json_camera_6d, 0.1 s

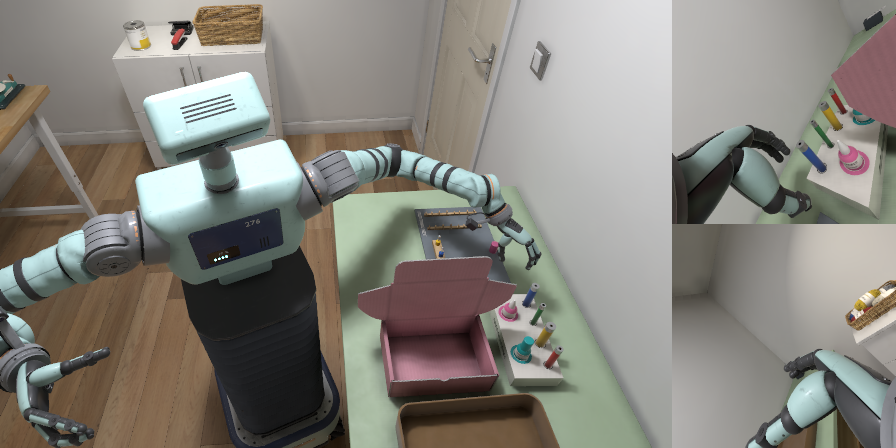R -309 210 550, 99 -15 -1, 10 73 -68, 81, tips 13 -10 103, 18 89 104, 3 90 105. L 451 93 1089, 12 84 53, -83 -21 52, 50, tips 12 -8 105, 20 -70 105, 5 -71 105. Base. Camera 1804, -2 -70 -72
{"right": {"position": [-0.309, 0.210, 0.550], "rotation": [-0.114, -0.669, -0.735, 0.104, 0.727, -0.678], "gripper": 0.081, "thumb": [0.013, -0.010, 0.103], "index": [0.018, 0.089, 0.104], "middle": [0.003, 0.090, 0.105]}, "left": {"position": [0.451, 0.093, 1.089], "rotation": [-0.542, 0.505, -0.671, -0.831, -0.205, 0.517], "gripper": 0.050, "thumb": [0.012, -0.008, 0.105], "index": [0.020, -0.070, 0.105], "middle": [0.005, -0.071, 0.105]}, "base": [0.000, 0.000, 0.000]}

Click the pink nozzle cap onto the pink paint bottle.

{"right": {"position": [-0.309, 0.211, 0.549], "rotation": [-0.114, -0.669, -0.734, 0.104, 0.727, -0.679], "gripper": 0.081, "thumb": [0.013, -0.010, 0.103], "index": [0.018, 0.089, 0.104], "middle": [0.003, 0.090, 0.105]}, "left": {"position": [0.453, 0.083, 1.107], "rotation": [-0.403, 0.535, -0.743, -0.905, -0.113, 0.410], "gripper": 0.051, "thumb": [0.012, -0.007, 0.105], "index": [0.020, -0.071, 0.105], "middle": [0.005, -0.071, 0.105]}, "base": [0.000, 0.000, 0.000]}
